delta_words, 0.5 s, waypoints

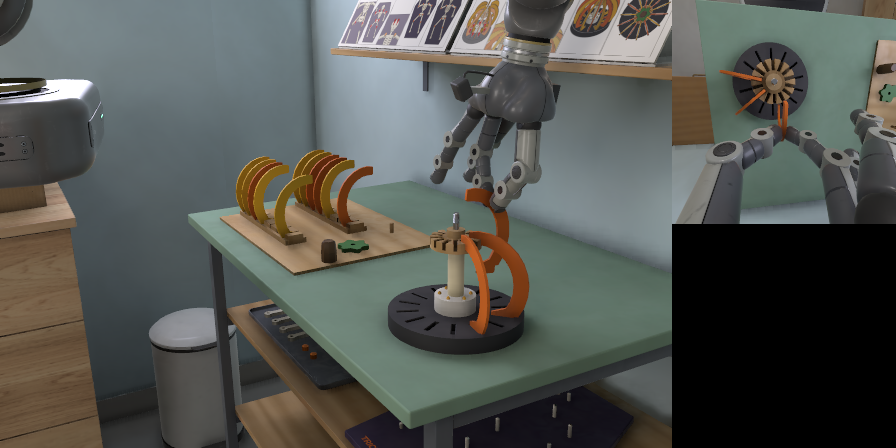R 208 239 924, -17 98 6, -40 -12 91, 0, tips 0 -13 176, 30 95 176, 0 9 178, -30 99 175. Base. Camera 414, -1 29 96, 100 3 0

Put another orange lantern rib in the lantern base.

R right 7 down 29 near 7 ccw 3 tipright 1 open 1t500505498i500500500m500491495r500500500 B500500500
